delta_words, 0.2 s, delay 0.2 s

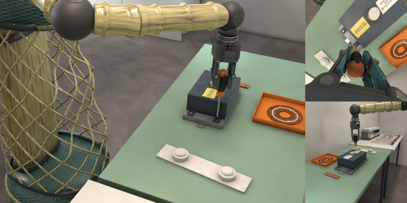R 250 693 1208, 1 100 0, 99 -1 11, 30. Camera 1701, 2 54 84, 100 -3 0

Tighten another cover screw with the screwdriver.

R right 2 up 38 away 3 tipnear 2 ccw 15 tipleft 1 close 9
